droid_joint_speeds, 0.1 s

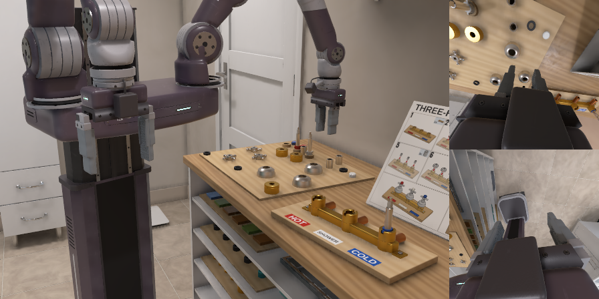R joints 3 9 19 121 0 30 -4, 358 -206 260, 0 0 -100, 0 -100 0, 94. L joints 68 32 26 96 1 27 13, 208 548 158, 0 -1 -100, 99 -14 1, 38. Torso joints 846. Base. Camera 1023 -535 491, -73 62 -29, 65 76 -1

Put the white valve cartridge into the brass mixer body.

[0.00, 0.00, 0.00, 0.00, 0.00, 0.00, 0.00, 0.00, 0.54, 0.30, -0.10, -0.35, 0.00, 0.16, -0.54, 0.59, 0.000, 0.000, 0.000, 0.00]
